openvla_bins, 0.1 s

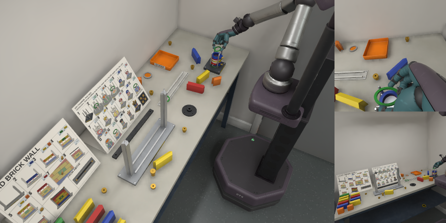R 309 -388 1794, -37 91 17, -74 -40 54, 24, tips 15 19 124, 15 72 125, 6 44 73, -10 40 65, -21 40 58. Base. Camera 1258, 0 -65 -76

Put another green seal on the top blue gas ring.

128 130 130 128 128 128 59 128 128 128 128 128 128 128 128 128 128 128 128 128 128 128 128 128 128
